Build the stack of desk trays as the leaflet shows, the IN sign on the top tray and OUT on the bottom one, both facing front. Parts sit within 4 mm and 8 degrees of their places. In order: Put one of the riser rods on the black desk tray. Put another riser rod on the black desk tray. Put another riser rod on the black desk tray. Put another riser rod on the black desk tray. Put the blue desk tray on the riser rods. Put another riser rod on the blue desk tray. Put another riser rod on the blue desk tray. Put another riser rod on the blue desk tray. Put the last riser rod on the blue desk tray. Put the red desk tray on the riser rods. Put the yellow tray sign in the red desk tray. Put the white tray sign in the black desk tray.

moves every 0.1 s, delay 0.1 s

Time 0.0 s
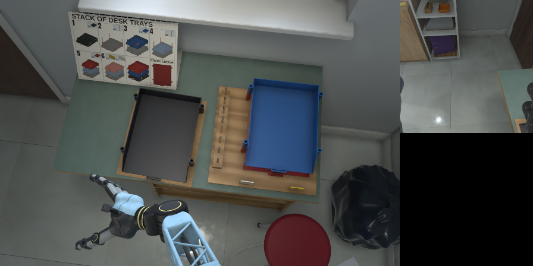C571 R425780290416552516522506597152t500408676i530590678m500590678r470590678e516655214

hold
R500499500t500503500i500497500m500497500r500497500
R500497500t500507500i500493500m500493500r500493500
R500496500t500510500i500490500m500490500r500490500
Rt500510499i500490499m500490499r500490499
Rt500509499i500490499m500490499r500490499
Rt500507500i500490500m500490500r500490500
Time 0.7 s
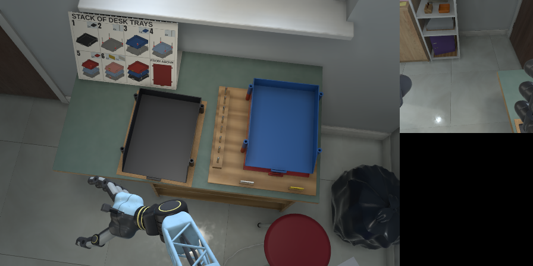C571 R425779290416552516522505597135t500419676i530577678m500577678r470577678e517654213

Rt500507500i500490500m500490500r500490500
Rt500507500i500489500m500489500r500489500
Rt500507500i500489500m500489500r500489500
Rt500508499i500489500m500489500r500489500
R500496500t500508499i500489500m500489500r500489500e500496500
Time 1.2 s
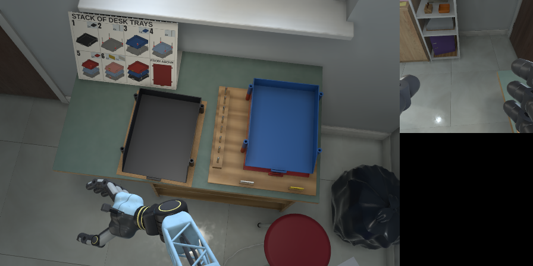C571 R425779290416552516522506597108t500429676i530561678m500561678r470561678e517654213

R500491500t500509499i500488500m500488500r500488500e500491500
R500485500t500509500i500488500m500488500r500488500e500485500
R501481500t500510500i500488500m500488500r500488500e500481500
R501475500t500511500i500489500m500489500r500489500e501478497
R500472500t500510500i500489500m500489500r500489500e502477495
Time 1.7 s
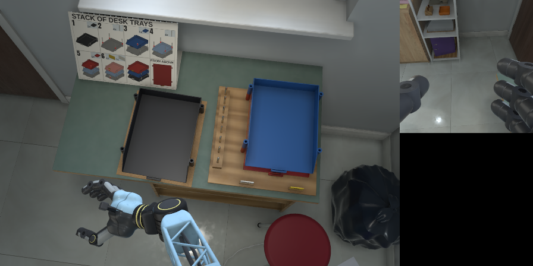C571 R425772290416552516522506597078t500442676i530544678m500544678r470544678e517649212

R500475500t500510500i500488500m500488500r500488500e501478497
R500478500t500511500i500488500m500488500r500488500e500478499
R500479500t500512500i500495500m500495500r500495500e500478500
R500479499t500512500i500495500m500495500r500495500e500478501
R501479499t500512500e500478501
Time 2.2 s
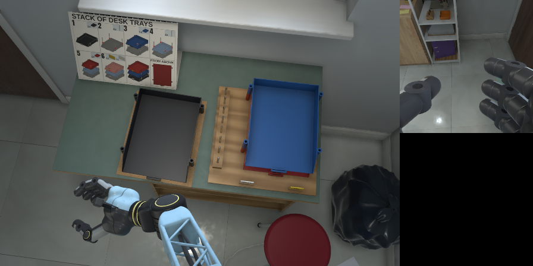C571 R425759290416552516522505597049t500457676i530530678m500530678r470530678e517638211

R500478500t500512500e500478500
R500478500t500502500i500498500m500498500r500498500e500478500
R500478500t500506498i500495499m500495499r500495499e500478500
R501478500t500511496i500493498m500493498r500493498e500478500
R500479500t500502500i500501500m500501500r500501500e500478501
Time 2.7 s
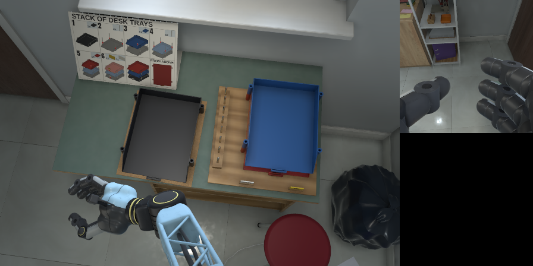C571 R425748290416552516522505597032t500469675i530524678m500524678r470524678e517626211

R500477500i500502501m500502501r500502501e500478500
R500478500t500498502i500504501m500504501r500504501e500478500
R500479500e500478501
R500479500e500478501
R500478500e500478500
